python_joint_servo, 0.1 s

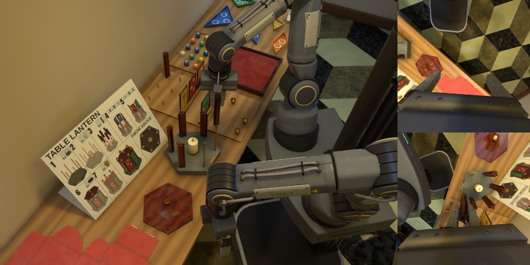R joints 3 1 17 116 -21 70 123, 337 -209 1111, 0 0 -100, 98 -20 0, 20. L joints -10 15 -2 96 -20 73 15, 435 222 1124, 0 0 -100, 0 100 0, 110. Torso joints 575. Base. Camera 556 573 1987, -12 -60 -79, -98 20 0
right.servo_j([0.060, 0.012, 0.293, 2.022, -0.366, 1.215, 2.155])
right.gripper.move(0.020)
left.servo_j([-0.175, 0.259, -0.031, 1.678, -0.354, 1.277, 0.261])
left.gripper.move(0.110)
torso.move(0.575)
base.move(0.000, 0.000, 0.000)

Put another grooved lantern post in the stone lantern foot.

right.servo_j([0.065, 0.022, 0.286, 2.045, -0.378, 1.178, 2.169])
right.gripper.move(0.001)
base.move(0.000, 0.000, 0.001)
